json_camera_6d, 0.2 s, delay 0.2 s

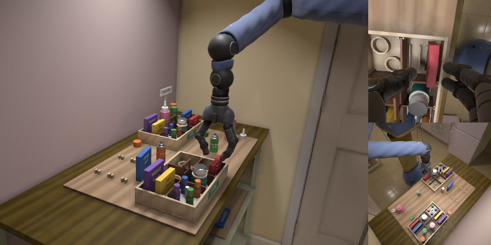R 111 104 1030, -5 95 32, 91 17 -38, 44, tips 0 -34 177, 15 32 178, -15 33 178. Base. Camera 568, 5 -94 -34
{"arm": {"position": [0.111, 0.104, 1.030], "rotation": [0.410, -0.270, 0.871, 0.911, 0.170, -0.376], "gripper": 0.044, "thumb": [0.000, -0.034, 0.177], "index": [0.015, 0.032, 0.178], "middle": [-0.015, 0.033, 0.178]}, "base": [0.000, 0.000, 0.000]}

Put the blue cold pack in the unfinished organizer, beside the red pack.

{"arm": {"position": [0.019, 0.073, 1.026], "rotation": [0.371, -0.288, 0.883, 0.928, 0.161, -0.337], "gripper": 0.044, "thumb": [0.000, -0.034, 0.176], "index": [0.015, 0.032, 0.178], "middle": [-0.015, 0.033, 0.178]}, "base": [0.000, 0.000, 0.000]}
